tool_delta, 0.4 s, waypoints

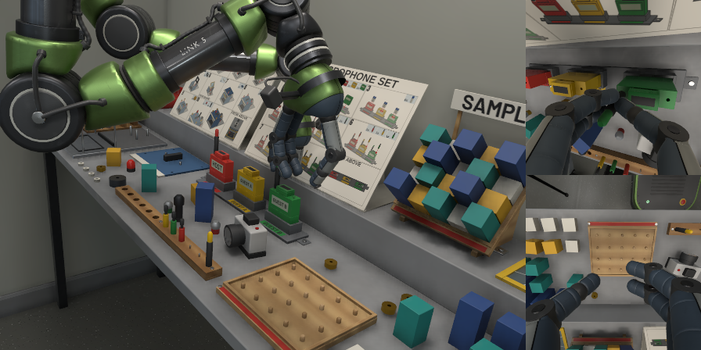R 78 230 623, 0 100 0, -68 0 73, 29, tips 0 -23 145, 12 22 146, -12 22 146. L 72 362 993, -17 95 28, 48 33 -81, 0, tips 0 10 145, 12 -3 144, -12 -12 148. Base. Camera 501, 3 36 93, 100 -8 0

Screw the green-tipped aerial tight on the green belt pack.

R500500500500500500499t500500500i500501500m500499500 L495505498499539615500t500491496i500502499m500513495 B500500500
